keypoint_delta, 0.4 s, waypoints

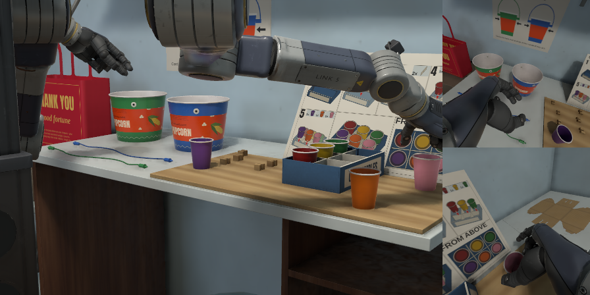R 406 212 1163, 8 71 70, 99 0 -12, 53, tips 15 0 125, 15 93 126, 6 44 74, -10 40 66, -22 39 60. L -232 88 1443, 70 71 -6, -8 0 -100, 28, tips 15 -25 124, 23 -68 126, 7 -69 125, -10 -40 66, -21 -39 59. Base. Camera 319, 0 19 98, 100 1 0

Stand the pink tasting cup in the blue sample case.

R500527500510501499488501502t500508500i500493499m500500500r500500500l500500500 L500500500501500504500500495t500500500m500500500r500500500l499500500
